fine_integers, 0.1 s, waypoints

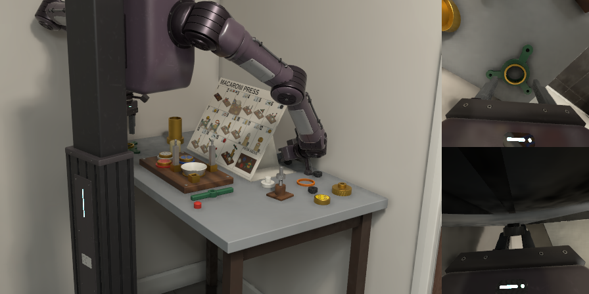R 612 -63 15, 22 87 -43, -97 24 0, 22. L 300 433 61, 0 0 -100, -95 -31 0, 76. Base. Camera -944 -1235 630, 70 66 -29, 69 -72 2
61231,-6304,1530,-13062,16722,8177,2245,30013,43291,6087,-25381,18453,22,7616,0,0,0

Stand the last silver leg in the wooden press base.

61188,-6235,1563,-13211,16732,8136,45,30015,43232,6174,-25463,18493,-84,7616,36,2,1
